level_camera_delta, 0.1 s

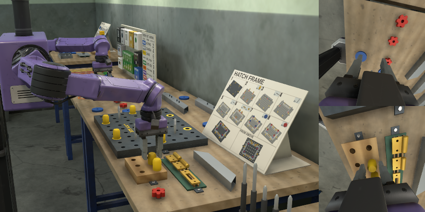R -32 502 1183, 0 100 -1, 94 0 34, 40. L -298 443 1967, 0 100 0, 95 0 32, 55. Base. Camera 1384, 0 27 96, 100 1 0

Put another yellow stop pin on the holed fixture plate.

R501515499500500500500 L500500500 B500500500
